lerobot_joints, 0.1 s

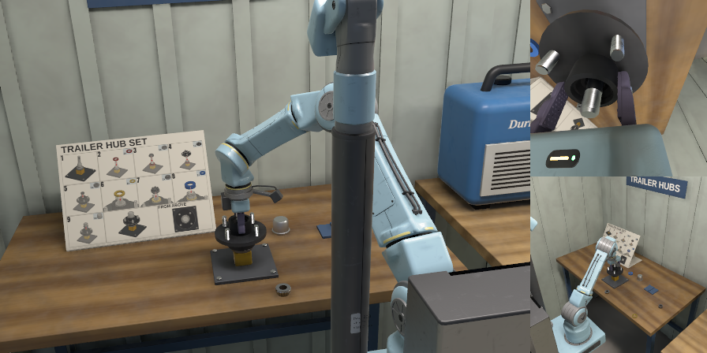R joints -10 42 31 88 -42 66 -61, 557 271 126, 0 0 -100, -100 -1 0, 67. Torso joints 501. Base. Camera -688 386 791, 91 -13 -39, -16 -99 -4
{"j1.pos": -9.7, "j2.pos": 42.4, "j3.pos": 30.5, "j4.pos": 88.4, "j5.pos": -42.3, "j6.pos": 65.7, "j7.pos": -61.1, "grip.pos": 93, "t1.pos": 500.9, "forward.pos": 0.0, "left.pos": 0.0, "turn_left.pos": 0.0}

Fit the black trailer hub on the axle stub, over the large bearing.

{"j1.pos": -9.6, "j2.pos": 42.0, "j3.pos": 30.5, "j4.pos": 88.5, "j5.pos": -42.3, "j6.pos": 65.8, "j7.pos": -61.2, "grip.pos": 100, "t1.pos": 500.8, "forward.pos": 0.1, "left.pos": 0.0, "turn_left.pos": 0.0}
